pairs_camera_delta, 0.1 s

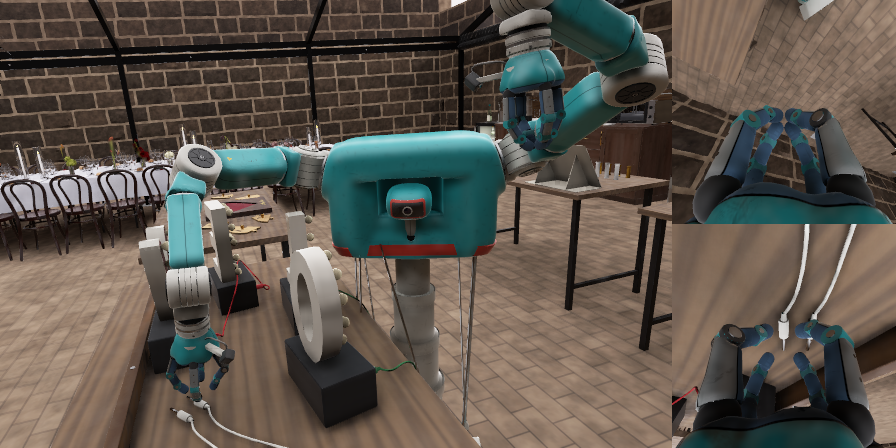R -263 311 805, -3 94 34, -98 4 -20, 37, tips 0 -25 123, 25 0 123, 0 25 123, -26 0 123. L 302 -125 632, 17 97 19, -6 -19 98, 8, tips 0 11 123, 11 0 123, 0 -10 123, -10 0 123. Base. Camera 546, -8 -96 -27

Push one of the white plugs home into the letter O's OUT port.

R: position x=+6 y=+20 z=+5 rotation rx=+0.1 ry=+0.5 rz=+0.1 grip=+1 thumb thumb_x=+0 thumb_y=+0 thumb_z=+0 index index_x=+0 index_y=+0 index_z=+0 middle middle_x=+0 middle_y=+0 middle_z=+0 ring ring_x=+0 ring_y=+0 ring_z=+0 | L: position x=+0 y=+0 z=+0 grip=+1 thumb thumb_x=+0 thumb_y=+0 thumb_z=+0 index index_x=+0 index_y=+0 index_z=+0 middle middle_x=+0 middle_y=+0 middle_z=+0 ring ring_x=+0 ring_y=+0 ring_z=+0 | base forward=+0 left=+0 turn_left=+0.0
